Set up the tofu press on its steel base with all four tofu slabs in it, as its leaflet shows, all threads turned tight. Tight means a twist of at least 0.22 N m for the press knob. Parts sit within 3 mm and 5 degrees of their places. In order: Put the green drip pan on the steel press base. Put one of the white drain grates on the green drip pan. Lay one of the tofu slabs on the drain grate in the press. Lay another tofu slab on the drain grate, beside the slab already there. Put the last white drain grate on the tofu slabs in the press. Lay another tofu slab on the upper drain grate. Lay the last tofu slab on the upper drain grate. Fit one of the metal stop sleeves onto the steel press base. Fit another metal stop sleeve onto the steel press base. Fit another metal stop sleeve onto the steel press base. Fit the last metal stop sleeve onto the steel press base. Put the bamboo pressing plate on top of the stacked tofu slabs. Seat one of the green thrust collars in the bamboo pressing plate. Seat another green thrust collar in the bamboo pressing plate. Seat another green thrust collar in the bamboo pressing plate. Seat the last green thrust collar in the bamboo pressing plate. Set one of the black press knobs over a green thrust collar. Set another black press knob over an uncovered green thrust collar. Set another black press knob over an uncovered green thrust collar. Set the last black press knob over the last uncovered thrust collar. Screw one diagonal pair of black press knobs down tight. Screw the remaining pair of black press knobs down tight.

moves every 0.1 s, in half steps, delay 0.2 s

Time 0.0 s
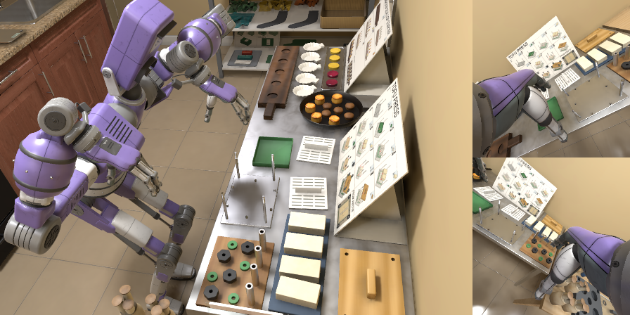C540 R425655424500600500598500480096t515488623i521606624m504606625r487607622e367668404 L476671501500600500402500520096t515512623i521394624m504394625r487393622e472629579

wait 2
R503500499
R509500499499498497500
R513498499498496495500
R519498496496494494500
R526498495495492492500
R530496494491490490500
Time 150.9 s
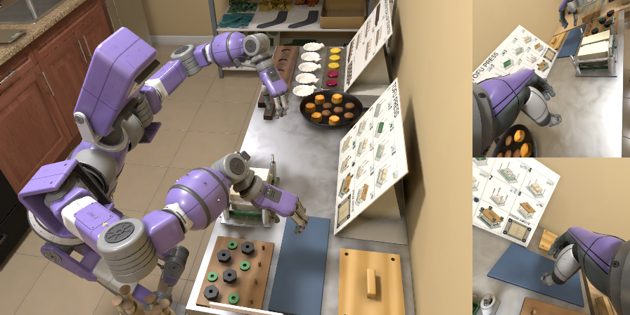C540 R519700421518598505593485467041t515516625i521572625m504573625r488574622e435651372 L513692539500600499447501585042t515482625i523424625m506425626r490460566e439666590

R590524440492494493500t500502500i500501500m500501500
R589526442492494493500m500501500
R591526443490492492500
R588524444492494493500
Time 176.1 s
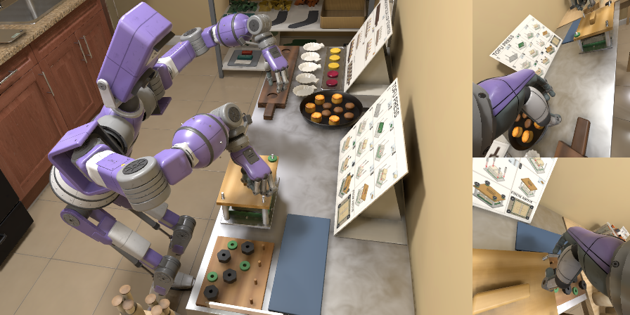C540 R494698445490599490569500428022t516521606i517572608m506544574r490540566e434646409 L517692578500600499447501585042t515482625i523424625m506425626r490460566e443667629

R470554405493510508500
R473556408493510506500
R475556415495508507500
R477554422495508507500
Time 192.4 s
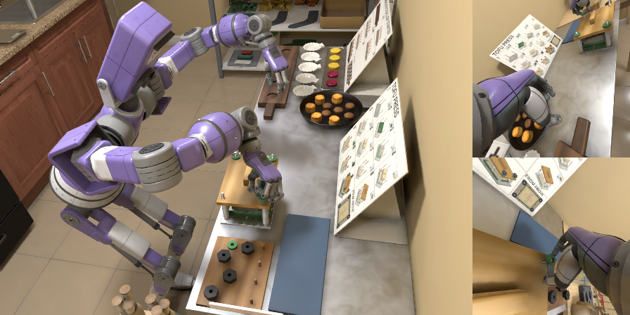C540 R498701446475591466579499439012t517527606i517565607m506544567r490542560e443642421 L517692578500600499447501585042t515482625i523424625m506425626r490460566e443667629

R500510500
R500518500
R500520500
R500514500
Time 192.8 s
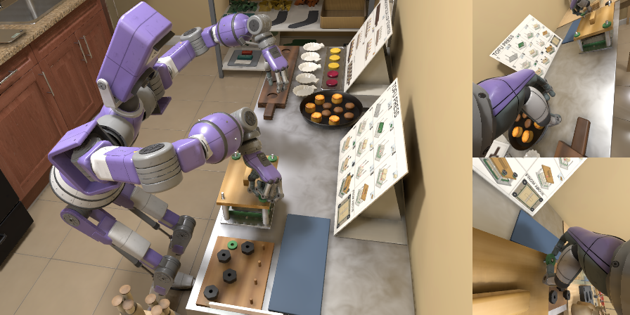C540 R498703446474591466579500439012t517527606i517565607m506544567r490542560e444643420 L517692578500600499447501585042t515482625i523424625m506425626r490460566e443667629

R500508500
hold
hold
Ri500498500
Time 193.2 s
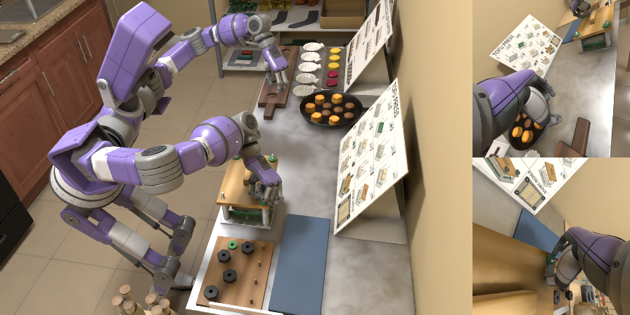C540 R498705446475591466579499439012t517527606i517565607m506544567r490542560e444644420 L517692578500600499447501585042t515482625i523424625m506425626r490460566e443667629

R500502500502502501500t500500501i500499500
Rt500499500i500501500
R501502498500500500500t500498500i500502500
Rt500497500i500503500
R500500500t500497500i500503500
R500488500t499493501i499508500m500500503r500499502
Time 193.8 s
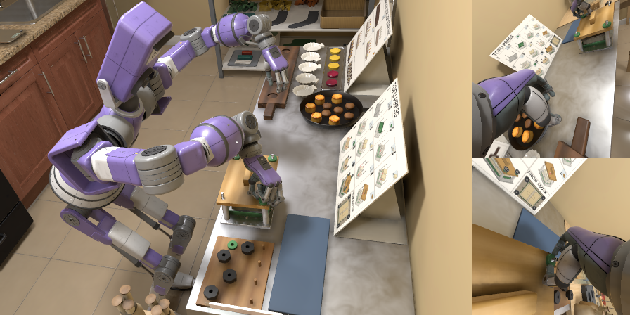C540 R498705446475591467579500439015t517525606i517567607m506544567r490542560e444644420 L517692578500600499447501585042t515482625i523424625m506425626r490460566e443667629

R498474499500498500500t499496500i499505500m500500504r500499503
R492466493500490500500m500500505r500499504
R485468488500482500500t500501499m500500504r500500503
R477480482500474500500t500501500r500500503
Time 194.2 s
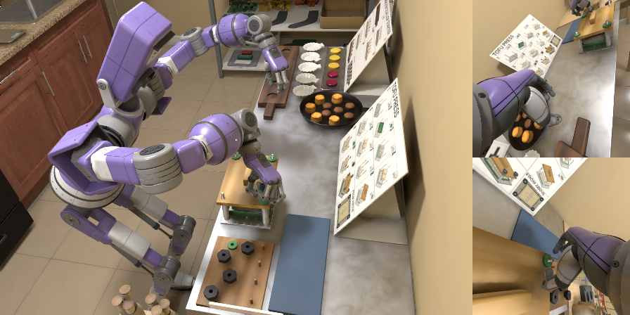C540 R498701446475591466581500441023t516520607i517573607m506543571r490541563e442642419 L517692578500600499447501585042t515482625i523424625m506425626r490460566e443667629

R472494478500468500500
R469506475499464502500m500500501
R469510475499464502500
R469514475500464500500
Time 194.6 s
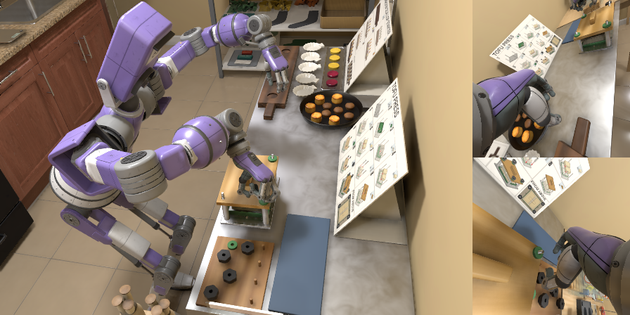C540 R493699441483591461592500460022t516521606i517573607m506543574r490541566e433641410 L517692578500600499447501585042t515482625i523424625m506425626r490460566e443667629

R469520475500466500500
R471528476502466501500
R471536476502466501500e437546452
R469540475500464500500e432552454
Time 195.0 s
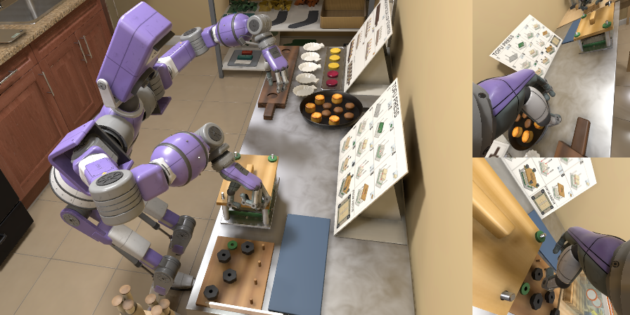C540 R487703436494591458599500485022t516521607i517573607m506543574r490541566e421646400 L517692578500600499447501585042t515482625i523424625m506425626r490460566e443667629

R469540475500464500500e426550458
R469540475500466500500
R469542475500466500500
R470540478500468500500
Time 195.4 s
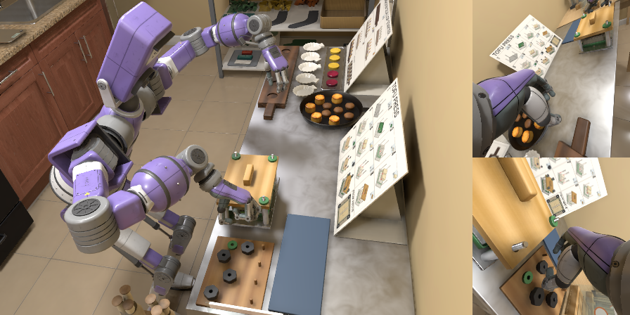C540 R481711431504591458599500510022t516521607i517573607m506543574r490541566e406656391 L517692578500600499447501585042t515482625i523424625m506425626r490460566e443667629

R476534480500472500500
R485518488501482498500
hold
hold
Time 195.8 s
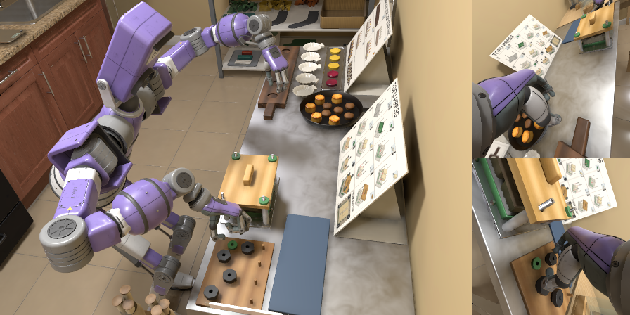C540 R476717427513590459596499529022t516521607i517573607m506543574r490541566e392664388 L517692578500600499447501585042t515482625i523424625m506425626r490460566e443667629

hold
hold
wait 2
R500522500501500503500
R500542500
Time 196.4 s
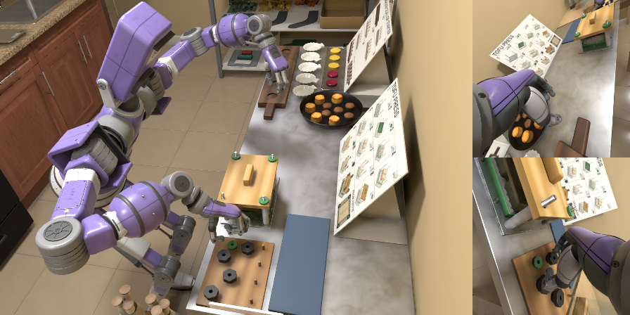C540 R476717427513590459595499530022t516521607i517573607m506543574r490541566e392664388 L517692578500600499447501585042t515482625i523424625m506425626r490460566e443667629

R500550500
R500544500
R500526500
R500510500500500500500
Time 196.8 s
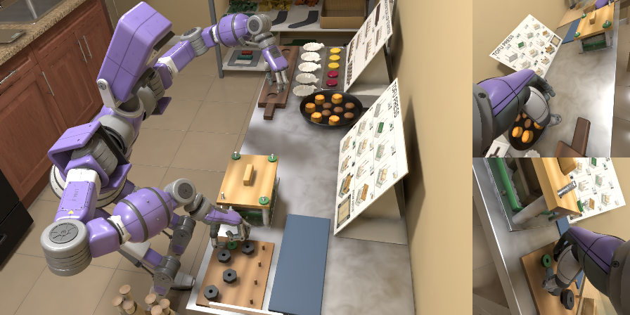C540 R476726427512591460595500530022t516521607i517573607m506543574r490541566e394666388 L517692578500600499447501585042t515482625i523424625m506425626r490460566e443667629

Ri500499501
Rt501503500i500498501
Rt501505500i501496501
Ri501495500
Ri500495500
